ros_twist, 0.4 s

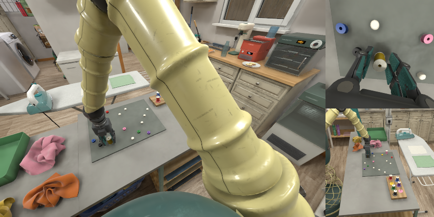R 623 113 42, 1 0 -100, -4 -100 0, 41. Base. Camera 129 -31 626, 71 -28 -65, -37 -93 0

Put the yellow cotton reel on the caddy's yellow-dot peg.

twist: {linear: {x: -0.001, y: 0.001, z: 0.001}, angular: {x: 0.00, y: 0.00, z: 0.00}}
gripper: {position: 0.001}
cmd_vel: {linear: {x: 0.000, y: 0.000}, angular: {z: 0.000}}
